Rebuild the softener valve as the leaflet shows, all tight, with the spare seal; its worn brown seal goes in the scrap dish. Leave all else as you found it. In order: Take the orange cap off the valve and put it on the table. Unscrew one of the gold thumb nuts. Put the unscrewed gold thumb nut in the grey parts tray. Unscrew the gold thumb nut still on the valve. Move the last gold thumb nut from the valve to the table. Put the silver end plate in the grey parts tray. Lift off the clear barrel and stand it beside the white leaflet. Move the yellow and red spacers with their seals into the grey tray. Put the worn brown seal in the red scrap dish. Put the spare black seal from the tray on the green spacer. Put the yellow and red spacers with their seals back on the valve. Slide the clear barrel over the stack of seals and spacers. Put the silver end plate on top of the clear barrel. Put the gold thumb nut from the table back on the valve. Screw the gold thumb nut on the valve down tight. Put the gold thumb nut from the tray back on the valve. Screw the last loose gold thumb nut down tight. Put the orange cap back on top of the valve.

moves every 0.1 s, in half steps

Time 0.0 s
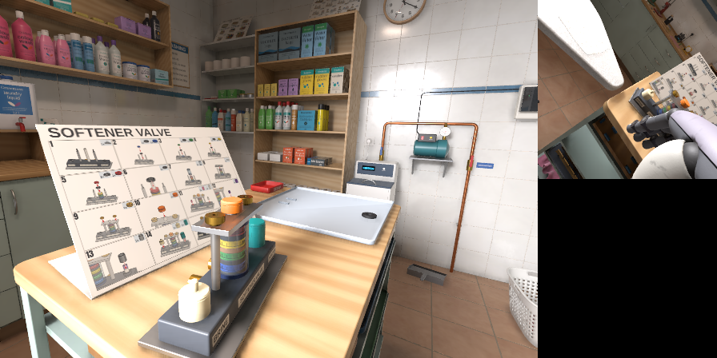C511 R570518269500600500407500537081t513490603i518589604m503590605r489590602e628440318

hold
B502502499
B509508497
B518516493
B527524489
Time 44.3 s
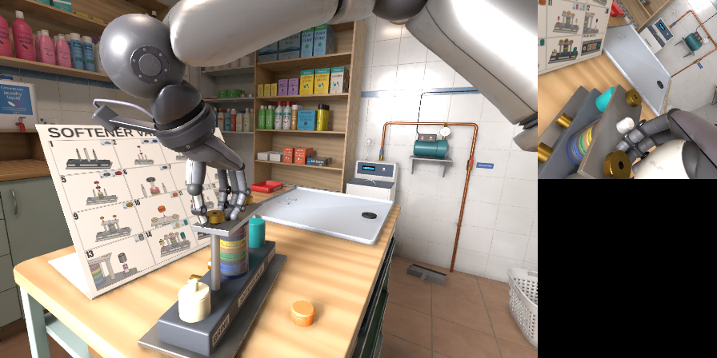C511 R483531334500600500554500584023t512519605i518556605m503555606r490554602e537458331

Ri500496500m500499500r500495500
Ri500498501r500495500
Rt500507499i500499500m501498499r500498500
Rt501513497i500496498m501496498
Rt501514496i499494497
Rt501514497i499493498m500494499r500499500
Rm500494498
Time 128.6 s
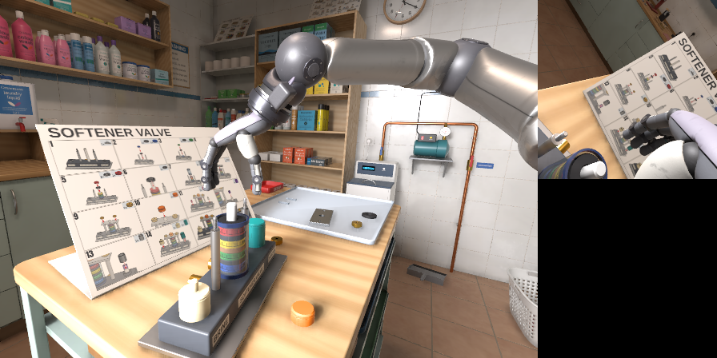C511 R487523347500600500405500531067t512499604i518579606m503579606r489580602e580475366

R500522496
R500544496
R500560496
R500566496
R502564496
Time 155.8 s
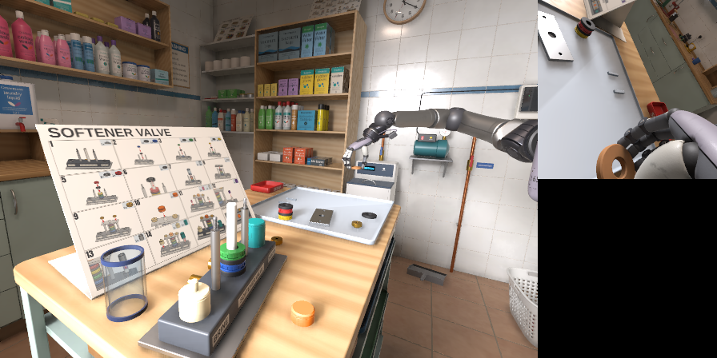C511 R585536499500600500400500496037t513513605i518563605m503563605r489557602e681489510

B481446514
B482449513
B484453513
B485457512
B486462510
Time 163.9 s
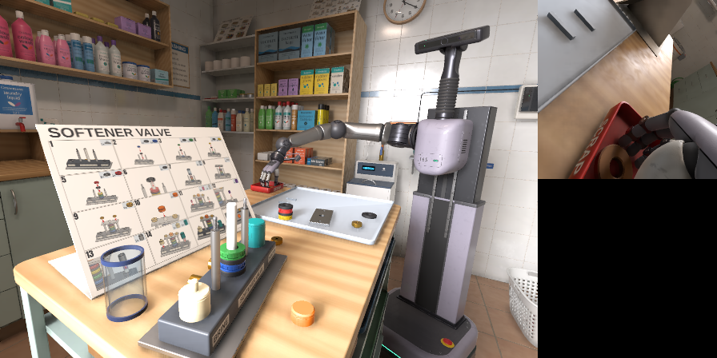C511 R504564528500600500436500423047t512509605i518568605m503568605r489562602e583502574

Rt500496500
hold
hold
hold
hold
R502486498
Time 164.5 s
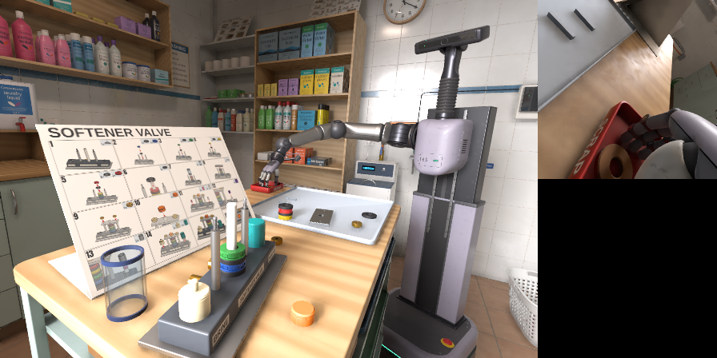C511 R504565528500600500436500423055t512505605i518573605m503573605r489573602e583502574

R502470498
R506444495
R511426491t500499500i500501500m500501500r500501500
R524420476
R540426458
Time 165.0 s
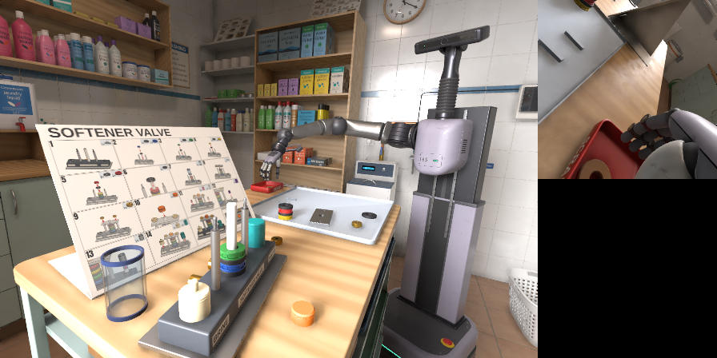C511 R506553526500600500436500423056t512505605i518573605m503574605r489574602e585497576

R559448439
R575470421
R586486408e511478511
R592494402500502500500e506478501
R594496401
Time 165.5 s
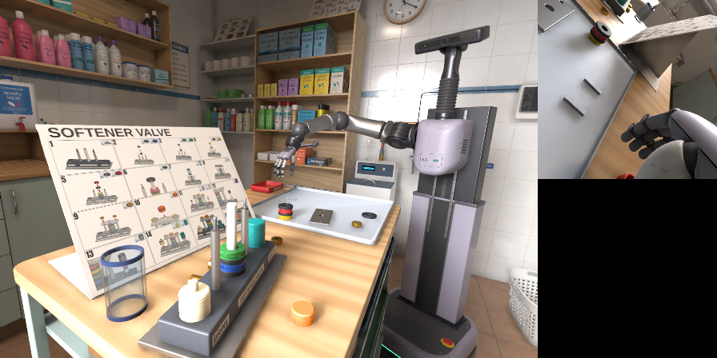C511 R521548509500600501436500423057t512504605i518573605m503574605r489574602e587491579

R594498399
R596498399
R596498399e494466460
R596498399
R594498399
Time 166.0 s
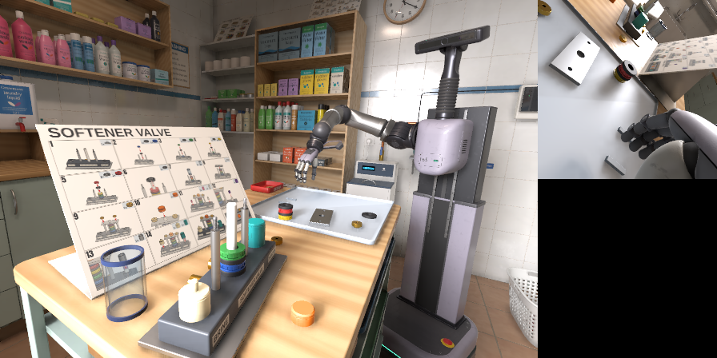C511 R540547488500600501435500424057t512504605i518573605m503574605r489574602e586484572

R594498399498502500500
R594498401e495466426
R596498401e497470420
R596500401e498474414
R596500399e504476407
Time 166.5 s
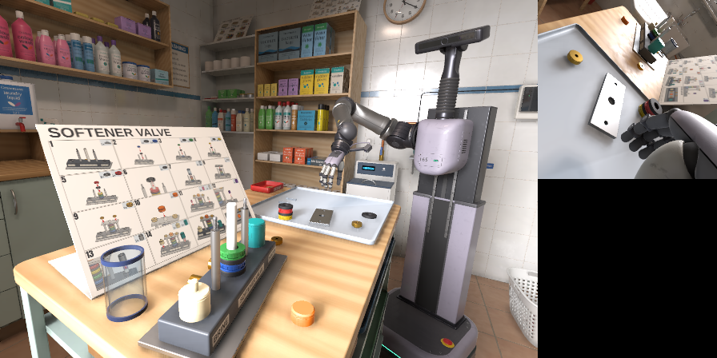C511 R559547468500600500435500424057t512504605i518573605m503574605r489574602e586476557

R594500399e508478403
R592500402500502498500e511484403
R588504406e515490402
R577520419
R562538434
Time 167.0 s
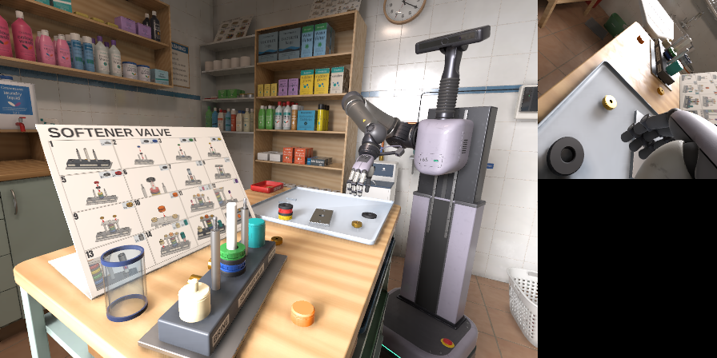C511 R577549448500600500434501425057t512504605i518573605m503574605r489574602e588473536

R542544456
R526540474
R513526489
hold
R504504500
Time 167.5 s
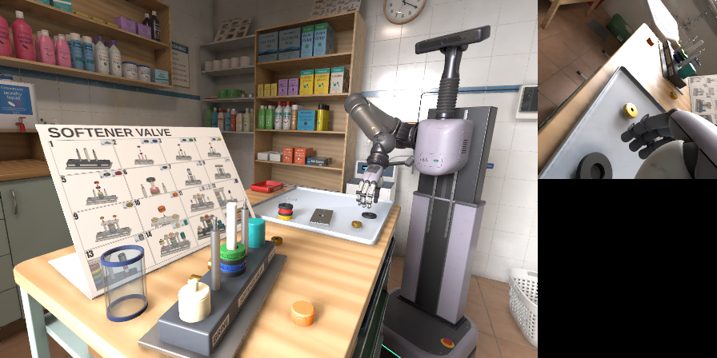C511 R581556444501600500434500425057t512504605i518573605m503574605r489574602e589476528

hold
hold
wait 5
R500512502498500502500t500502500i500498500m500499500r500498500
R498524502t500506500i500496500m500498500
R500538502t500501500i500499500m500499500
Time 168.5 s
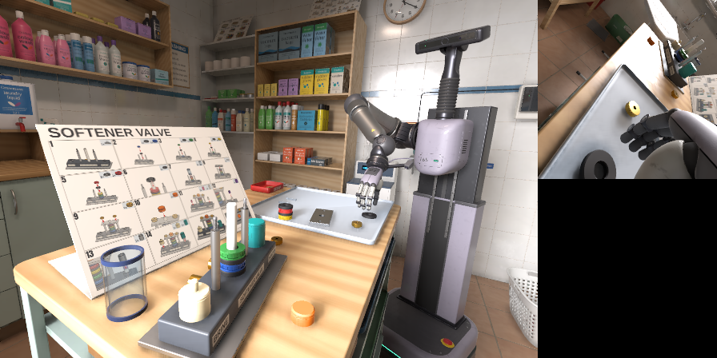C511 R581558444500600499434499425052t512507605i518571605m503573605r489572602e588477528

R500542500500500502500t500506500i500496500m500498500
R502538500t500499500i500501500
R502528500
R502516500
hold
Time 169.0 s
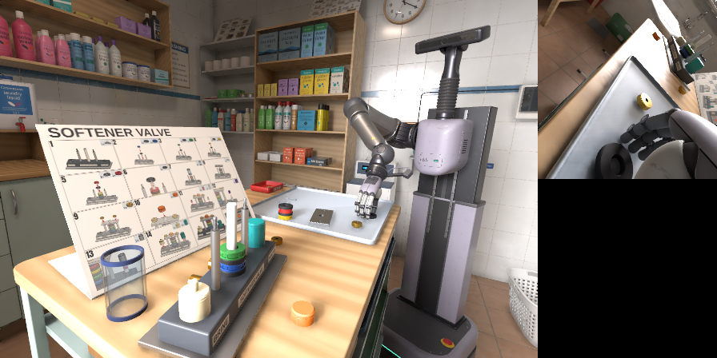C511 R581565444499600499434499425052t512507605i518572605m503572605r489572602e588480525

hold
hold
Rt500504500i500495500m500495500r500495500
hold
Ri500495500m500495500r500495500
Rt500505500i500495500m500495500r500495500
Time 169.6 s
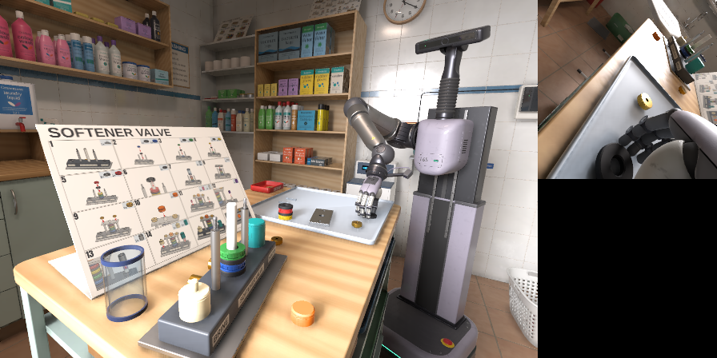C511 R581565444499600499434499425046t512508605i518567605m503567605r489567602e588480525

Ri500495500m500495500r500495500
Ri500495500m500495500r500495500
Rt501505500i500495500m500495500r500495500
Rt501500500i500495500m500495500r500495500
Rt501502500i500499500m500499500r500495500
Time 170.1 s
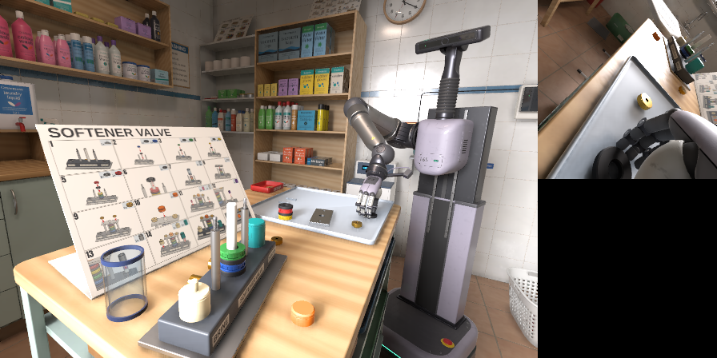C511 R581565444499600499434499425039t512509605i518560605m503561606r489559602e588480525

Rt500505500
hold
Rt500506500i500498500m500499500r500498500
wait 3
R500488500
R500470500e501490510
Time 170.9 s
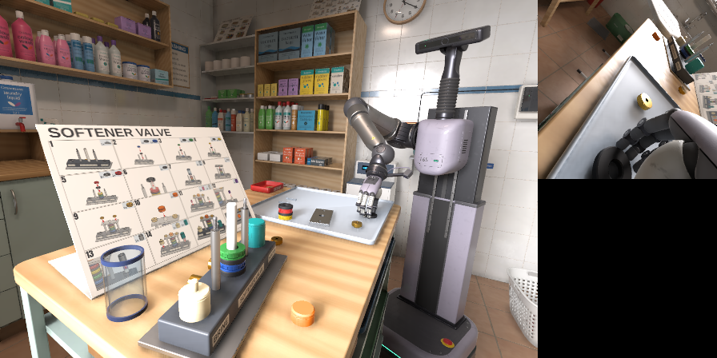C511 R581565444499600499434499425039t512510605i518561606m503561606r489555602e588480525

R500442498
R502420500
R502404500
R504398500
R504396500e515458531
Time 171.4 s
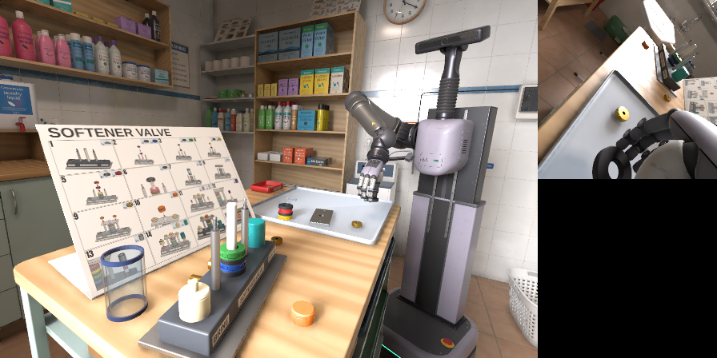C511 R581549444499600499434499425039t512510605i518561606m503562606r489555602e590473530

R502396502e513464531
R499396510e511468537
R496396522e510468547
R492396545
R488396567
